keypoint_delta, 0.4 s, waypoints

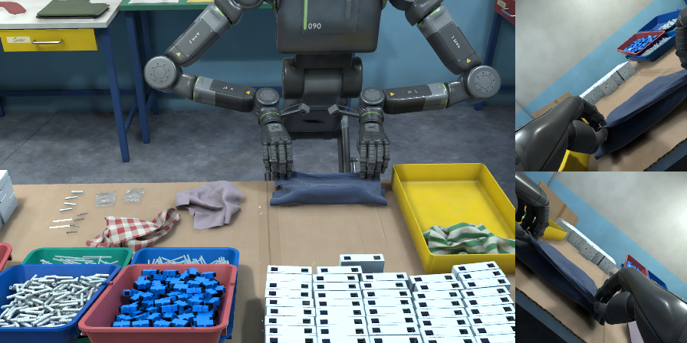R 65 761 1198, 9 85 -53, 13 -53 -84, 0, tips 15 43 123, 21 54 125, 4 53 124, -13 49 122, -27 52 109. L 267 755 1181, -7 84 -53, 10 54 84, 0, tips 16 -46 121, 21 -59 125, 4 -57 124, -12 -55 122, -28 -57 109. Base. Camera 808, -1 53 85, 100 1 0

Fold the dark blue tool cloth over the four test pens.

R500510504499498498499497498t502515494i499490496m500498499r500500500l500500500 L500507504499498498499497498t500493497i500508497m500501500r500500500l500499500 B500500500
